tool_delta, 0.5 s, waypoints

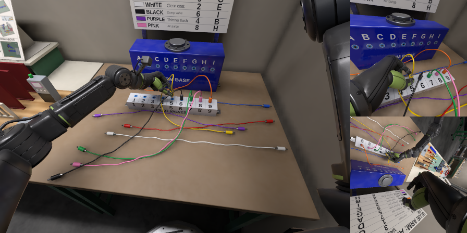R 76 29 548, -10 60 79, -69 54 -49, 15, tips 15 26 124, 15 68 125, 7 43 74, -10 40 66, -22 40 59. L -20 421 504, 68 73 -8, -12 0 -99, 1, tips 16 -36 125, 17 -59 126, 6 -45 62, -10 -43 56, -22 -42 50. Base. Head -8 49. Camera 505, 0 75 66, 100 0 0

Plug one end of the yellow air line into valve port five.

R500500500500500500501t500500500i500500500m500500500r500500500l500500500 L496499506500500500499t503485495i502516495m500500500r500500500l501500500 B500500500
